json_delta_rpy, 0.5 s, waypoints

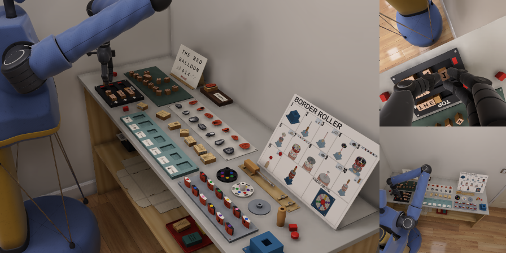R 421 166 68, 0 3 -100, 29 96 3, 9, tips 0 -16 176, 15 19 178, -15 12 176. Base. Camera 147 -1937 1065, 27 81 -52, 95 -32 0

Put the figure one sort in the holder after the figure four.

{"arm": {"position": {"x": -9.5, "y": 2.2, "z": -18.0}, "rotation": {"roll": 0.1, "pitch": 0.4, "yaw": 0.0}, "grip": 0.00, "thumb": {"thumb_x": 0.0, "thumb_y": 5.9, "thumb_z": -2.1}, "index": {"index_x": 0.0, "index_y": -8.7, "index_z": -3.0}, "middle": {"middle_x": 0.0, "middle_y": -0.1, "middle_z": 0.0}}, "base": {"forward": 0.0, "left": 0.1, "turn_left": 0.0}}
